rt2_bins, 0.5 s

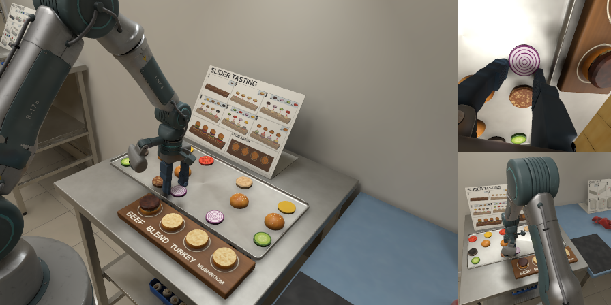R 458 -219 18, -9 7 -99, -74 66 11, 46. Base. Camera -321 -434 648, 85 4 -52, 8 -99 6

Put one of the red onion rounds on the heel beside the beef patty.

0 123 127 154 128 128 128 143 128 128 128
